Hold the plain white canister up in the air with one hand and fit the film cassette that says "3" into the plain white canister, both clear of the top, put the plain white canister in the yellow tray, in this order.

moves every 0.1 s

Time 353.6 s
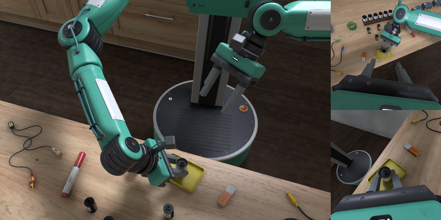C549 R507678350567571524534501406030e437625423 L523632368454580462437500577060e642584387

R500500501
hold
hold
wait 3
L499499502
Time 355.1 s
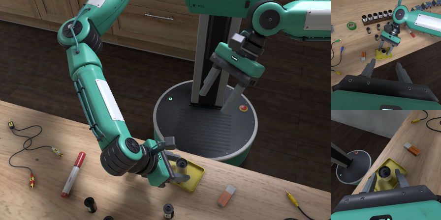C549 R507679350567571524533500406054e437625423 L523632368454580462437500577060e642584387

R494488499
R488478497
R484467495
R483458494
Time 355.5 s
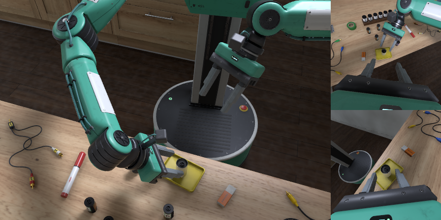C549 R501668348567571524533500406054e435621423 L523632368454580462437500577060e642584387

R484454495e496476495
R487457496e497476496
R490466497
R493478499
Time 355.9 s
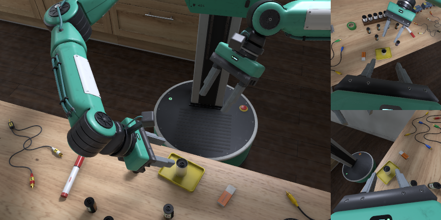C549 R496651346567571524533500406054e432612422 L523632368454580462437500577060e642584387

R497490500
R500497501
hold
hold
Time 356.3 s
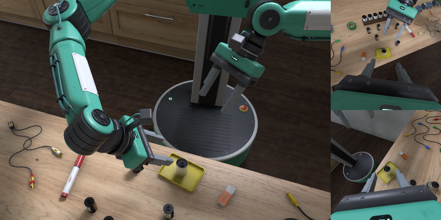C549 R495650346567571524533500406054e432611422 L523632368454580462437500577060e642584387

hold
hold
hold
hold
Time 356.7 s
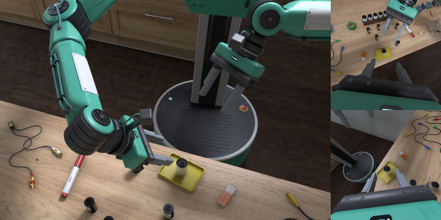C549 R495650346567571524533500406054e432611422 L523632368454580462437500577060e642584387

done
